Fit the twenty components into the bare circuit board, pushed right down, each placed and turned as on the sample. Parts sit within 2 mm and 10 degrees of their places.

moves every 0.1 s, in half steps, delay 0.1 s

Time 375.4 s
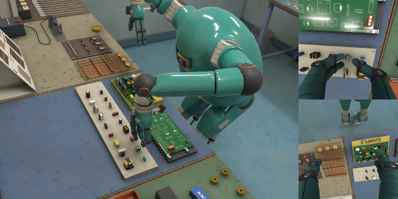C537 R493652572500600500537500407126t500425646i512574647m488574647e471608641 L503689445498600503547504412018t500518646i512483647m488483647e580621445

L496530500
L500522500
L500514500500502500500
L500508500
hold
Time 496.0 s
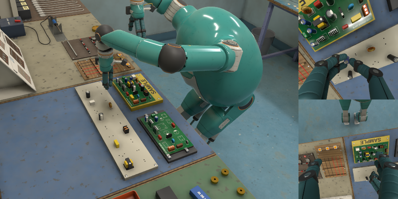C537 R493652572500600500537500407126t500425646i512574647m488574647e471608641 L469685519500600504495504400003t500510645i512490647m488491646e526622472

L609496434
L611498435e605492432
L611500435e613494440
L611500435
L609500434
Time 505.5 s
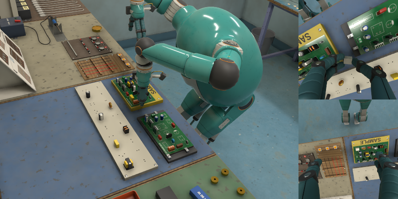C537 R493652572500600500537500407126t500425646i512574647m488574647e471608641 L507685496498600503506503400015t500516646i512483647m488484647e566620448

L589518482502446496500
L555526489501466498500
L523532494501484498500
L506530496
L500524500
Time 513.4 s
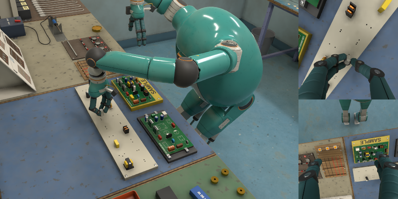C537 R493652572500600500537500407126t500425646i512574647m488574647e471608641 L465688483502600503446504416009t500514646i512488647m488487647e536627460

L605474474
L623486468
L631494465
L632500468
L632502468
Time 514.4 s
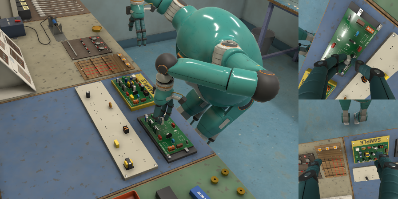C537 R494652572500600500537500407126t500425646i512574647m488574647e471608641 L524684468501600503446503416009t500514646i512488647m488487647e595626444

L505530498
L501522498
L500514500
L500508500
hold
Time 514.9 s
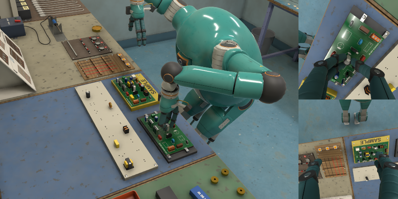C537 R493652572500600500537500407126t500425646i512574647m488574647e471608641 L528690468502600503446504416009t500514646i512488647m488487647e598627445

hold
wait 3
L500502500499502502500
L500504500499506502500
L500506500
L500506500i500503498
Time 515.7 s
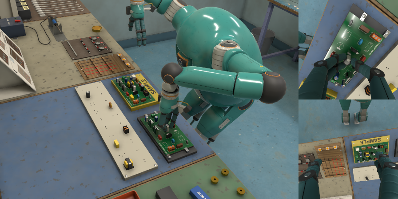C537 R493652572500600500537500407126t500425646i512574647m488574647e471608641 L528691467501600503444503417009t500514646i512488647m488487647e598627445

L500506500
hold
L500504500
hold
hold
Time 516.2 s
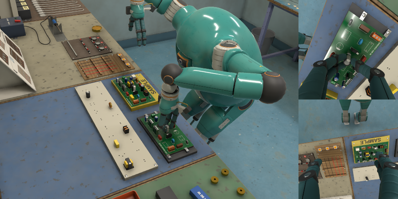C537 R494652572500600500537500407126t500425646i512574647m488574647e471608641 L528692468501600503444503417009t500513645i512488646m488487646e598627445

L500500500
L500498500
L501498498498500499500
hold
L500502500498500499500
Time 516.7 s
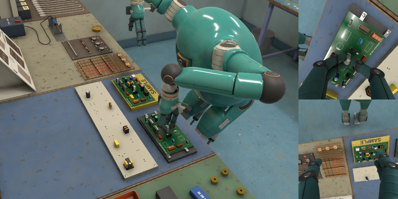C537 R493652572500600500537500407126t500425646i512574647m488574647e471608641 L528692467501600502444503417009t500513646i512488646m488487646e598627445

L500504500
L500506500
hold
L500502500
hold
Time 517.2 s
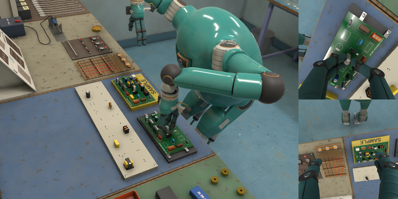C537 R493652572500600500537500407126t500425646i512574647m488574647e471608641 L528693467502600502444502417009t500513646i512488646m488487646e597627444

hold
L500504500
L500506500
L500506500
Lt500497499i500502500m500501500
Lt500499500i500501500
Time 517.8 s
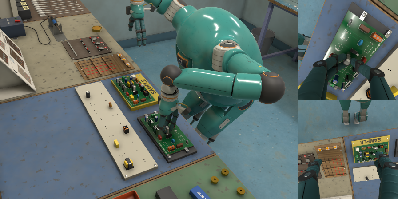C537 R494652572500600500537500407126t500425646i512574647m488574647e471608641 L528693467502600502444502417009t500513646i512488646m488487646e597627444

Lt500501500i500499500m500499500
Lt500502500i500498500m500498500
Lt500503500i500497500m500497500
L500502500
hold
Lt500501500
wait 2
L500492500
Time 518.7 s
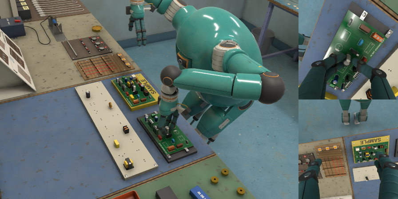C537 R493652572500600500537500407126t500425646i512574647m488574647e471608641 L528694467502600502444502417016t500517646i512484647m488484647e597627444

L499484502
L490474506500502500500
L478468513500506500500
L450472529500512500500e442490496
L423480547500518500500e404482499
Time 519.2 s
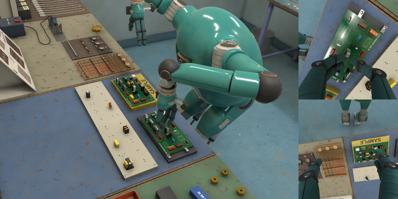C537 R494652572500600500537500407126t500425646i512574647m488574647e471608641 L524688469502600502441502419016t500517646i512484647m488484647e595626444

L403488561500524500500
L393496567500528500500
L389502570502528501500
L389500570502528501500
L390500568502528501500e379494549
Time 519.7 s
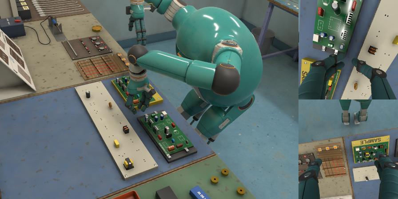C537 R493652572500600500537500407126t500425646i512574647m488574647e471608641 L497686486503600502424503435016t500517646i512484647m488484647e564623447

L393502567502528501500
L405508560501524503500
L423516547499520502500
L453524528500512500500
L478530513
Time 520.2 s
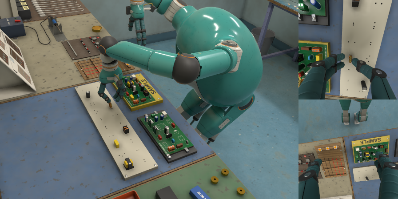C537 R493652572500600500537500407126t500425646i512574647m488574647e471608641 L473688502503600501412504453016t500517646i512484647m488484647e536624461

L494528504501502503500
L500522500
L501512498
L501506498
hold
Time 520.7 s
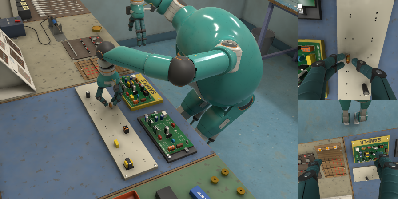C537 R493652572500600500537500407126t500425646i512574647m488574647e471608641 L471694502503600502411503454016t500517646i512484647m488484647e533628463

hold
L500500500
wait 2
L500506500500498500500
L500512500t500495500i500504500m500504500
L500512500t500494500i500505500m500505500
L500508500t500494500i500505500m500505500
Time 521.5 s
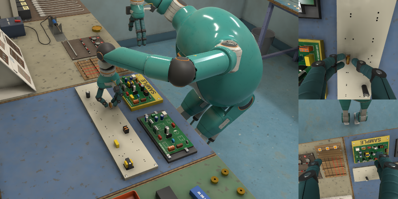C537 R493652572500600500537500407126t500425646i512574647m488574647e471608641 L471695502503600502412503453014t500516646i512485647m488484647e533628462

Lt500494500i500505500m500505500
Lt500499500i500505500m500505500
Lt500497498i500502499m500503499
Lt500496497i500502498
hold
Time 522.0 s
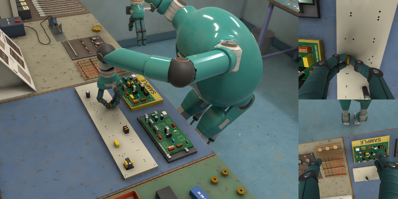C537 R494652572500600500537500407126t500425646i512574647m488574647e471608641 L471696502503600502412503453005t500512646i512489647m488489647e533629462

hold
L500490500t500496499
L501478498
L504464497
L513456496
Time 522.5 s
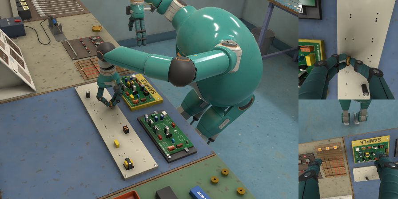C537 R493652572500600500537500407126t500425646i512574647m488574647e471608641 L472693502503600502412503453005t500511646i512489646m488489647e533628462

L541454489
L571460479
L598474469
L616486464e604484449
L622496462e613488453
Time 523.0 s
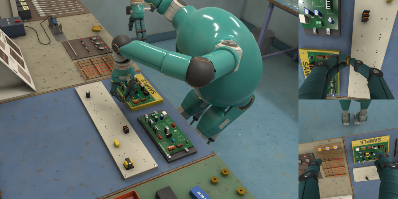C537 R493652572500600500537500407126t500425646i512574647m488574647e471608641 L489684497502600502412503453005t500511646i512489646m488489647e546623455

L623500463
L624500461
L622502462
L605510468
L586518476
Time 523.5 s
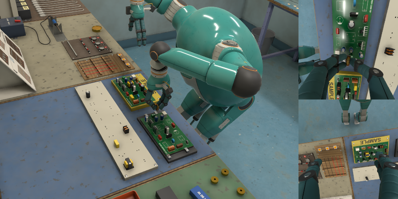C537 R494652572500600500537500407126t500425646i512574647m488574647e471608641 L521684487502600502412503453005t500511646i512489646m488488647e579623445

L553526484
L524530492
L506530496
L500524500
L500514500
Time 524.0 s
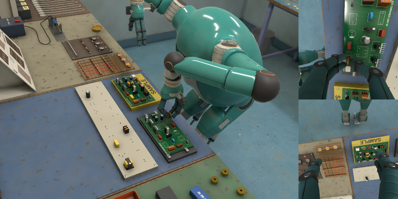C537 R493652572500600500537500407126t500425646i512574647m488574647e471608641 L531691484503600502412503454005t500511646i512489646m488488647e593625444

L500506500
hold
hold
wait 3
L500504500499494502500
L499506502498490499500
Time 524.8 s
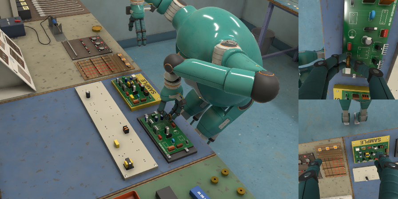C537 R493652572500600500537500407126t500425646i512574647m488574647e471608641 L531692484503600502412503453005t500511646i512489646m488488647e593626444

L500506500498492499500
L500506500
hold
L500504500
hold
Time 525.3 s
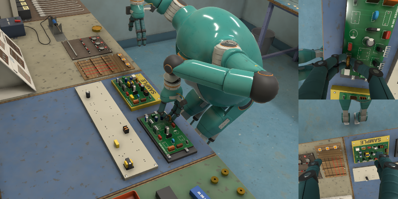C537 R493652572500600500537500407126t500425646i512574647m488574647e471608641 L531693484502600501414503449005t500511646i512489646m488488647e592626444

hold
hold
L500502500t500497499i500502500m500503498
L500506500
L500506500
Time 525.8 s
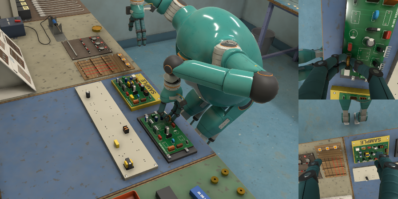C537 R493652572500600500537500407126t500425646i512574647m488574647e471608641 L531694484502600501414503449005t500511646i512488647m488489647e592626444

L500504500t500498499m500502499
Lt500499500i500501500m500501500
Lt500501500i500499500m500499500
Lt500502500i500497500m500498500
Lt500503500i500497500m500497500
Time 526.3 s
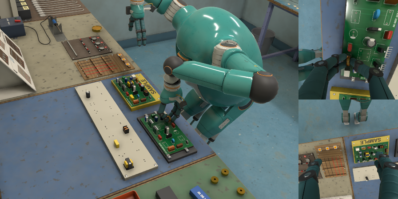C537 R493652572500600500537500407126t500425646i512574647m488574647e471608641 L531695484502600501414503449006t500512646i512488647m488488646e592626444

Lt500502500
Lt500502500m500499500
hold
hold
L500490500i500501499
L500480500t500504499i500497499m500496500
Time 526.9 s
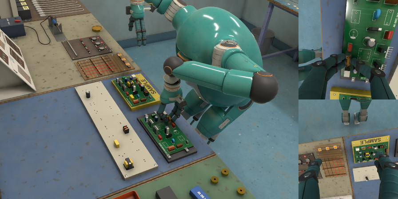C537 R493652572500600500537500407126t500425646i512574647m488574647e471608641 L531695484502600501414503449012t500515646i512485647m488486646e592626444

L500470500t500504500i500496500
L500466500
L499468502
L494476504500502500500t500501500
L471488513500512500500
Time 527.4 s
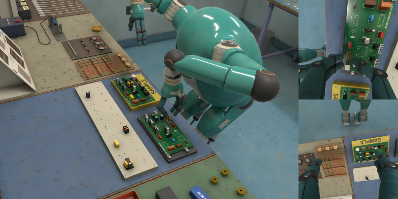C537 R493652572500600500537500407126t500425646i512574647m488574647e471608641 L531688484502600501414503449020t500519646i512482647m488482646e593625444

L445496522500522500500
L412500534500532500500e389486507
L386500544500540500500e366484518
L374500551500546500500e358490530
L373502553500548500500e364500540
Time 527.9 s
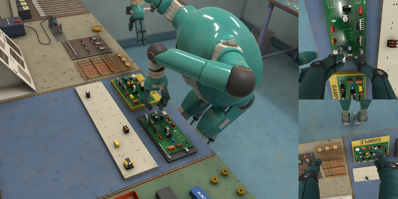C537 R494652572500600500537500407126t500425646i512574647m488574647e471608641 L513686491503600501405503470020t500520646i512482647m488482646e571623446

L373500553499548502500e372506550
L374500551501548503500e383506560
L372500550502548501500
L372500550500546500500
L371500552499546502500
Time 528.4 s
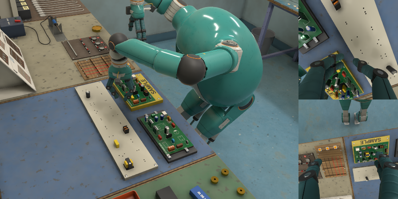C537 R494652572500600500537500407126t500425646i512574647m488574647e471608641 L479686505504600500401504514020t500520646i512482647m488482646e537624461

L375500549501546503500
L391506544501542503500
L412514534499534502500
L445520520499520502500
L474524507499508502500
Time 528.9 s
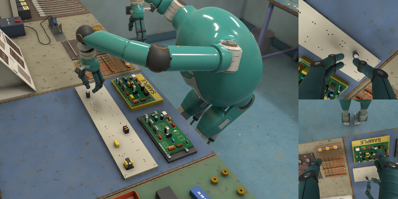C537 R493652572500600500537500407126t500425646i512574647m488574647e471608641 L449687518503600498414504550020t500520646i512482647m488482646e514630486

L491522500
L498516499
L501510498502500501500
hold
L500502500500500500500
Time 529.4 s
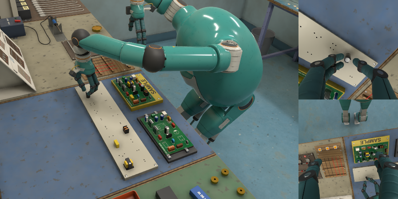C537 R493652572500600500537500407126t500425646i512574647m488574647e471608641 L446692519503600498416504554020t500520646i512482647m488482646e512633489

hold
hold
hold
hold
L500506500
L500512500t500495500i500504500m500504500
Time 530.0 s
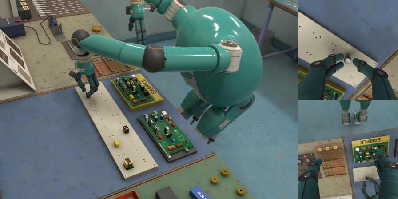C537 R493652572500600500537500407126t500425646i512574647m488574647e471608641 L446692519503600498416504554020t500520646i512482647m488482646e512633489

L500512500i500505500
L500508500t500495500i500505500m500505500
Lt500495500i500505500m500505500
L500502500t500494500i500506500m500505500
Lt500498499i500502499m500501500
Lt500496498i500503498m500502499
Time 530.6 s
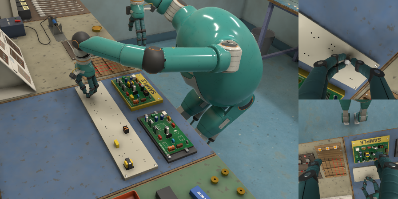C537 R494652572500600500537500407126t500425646i512574647m488574647e471608641 L446694519503600498416503554009t500514646i512487647m488487647e512634489

hold
hold
L500490500
L500480500
L504464497
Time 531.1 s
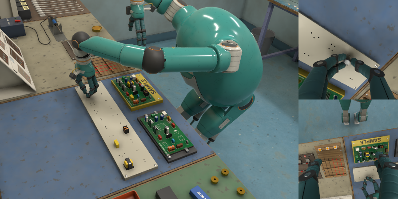C537 R493652572500600500537500407126t500425646i512574647m488574647e471608641 L446694519503600498416504554009t500513646i512487647m488487647e512634489

L513456493
L537454480
L564460465
L589472451e567470410
L606486443e581476404
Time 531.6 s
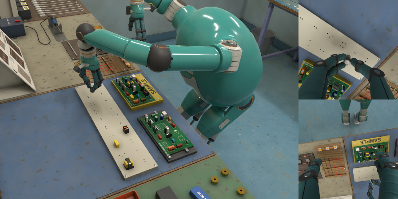C537 R493652572500600500537500407126t500425646i512574647m488574647e471608641 L453684515503600498416503554009t500513646i512487647m488487647e517628481

L614496438e591484407
L614500436e599492413
L614500438e599494427
L614500438e605494436
L615500439
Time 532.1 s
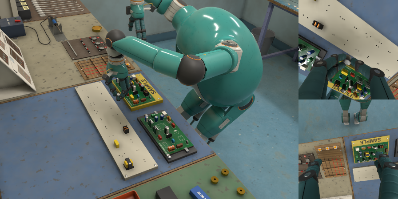C537 R493652572500600500537500407126t500425646i512574647m488574647e471608641 L483682499502600498416503554009t500513646i512487647m488487647e542623457

L615502439
L614500438
L614500438
L614500438
L611502439
